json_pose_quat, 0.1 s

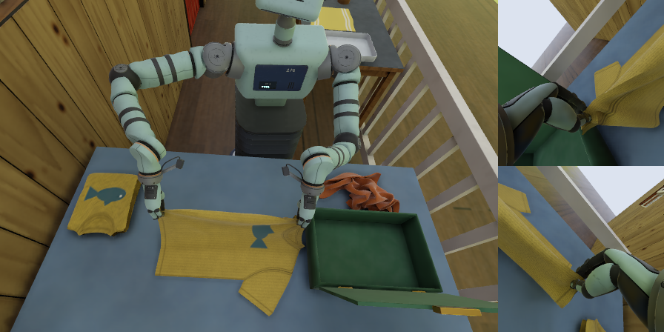R 564 -399 965, 0 0 -100, 100 -8 0, 0, tips 15 35 103, 18 48 105, 8 46 105. L 602 28 967, -1 0 -100, -100 9 1, 0, tips 15 -35 103, 18 -48 105, 6 -45 104. Base. Camera 863 -180 1697, -53 7 -85, 5 100 5
{"right": {"position": [0.564, -0.399, 0.965], "rotation": [0.002, -0.736, -0.677, 0.001], "gripper": 0.000, "thumb": [0.015, 0.035, 0.103], "index": [0.018, 0.048, 0.105], "middle": [0.008, 0.046, 0.105]}, "left": {"position": [0.602, 0.028, 0.967], "rotation": [0.005, 0.675, -0.738, -0.004], "gripper": 0.000, "thumb": [0.015, -0.035, 0.103], "index": [0.018, -0.048, 0.105], "middle": [0.006, -0.045, 0.104]}, "base": [0.000, 0.000, 0.000]}

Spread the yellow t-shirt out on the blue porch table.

{"right": {"position": [0.588, -0.401, 0.982], "rotation": [0.001, -0.736, -0.677, 0.000], "thumb": [0.018, 0.068, 0.082], "index": [0.016, 0.023, 0.091], "middle": [0.004, 0.035, 0.098]}, "left": {"position": [0.627, 0.026, 0.983], "rotation": [0.003, 0.676, -0.737, -0.002], "thumb": [0.019, -0.068, 0.081], "index": [0.016, -0.023, 0.092], "middle": [0.005, -0.035, 0.099]}}
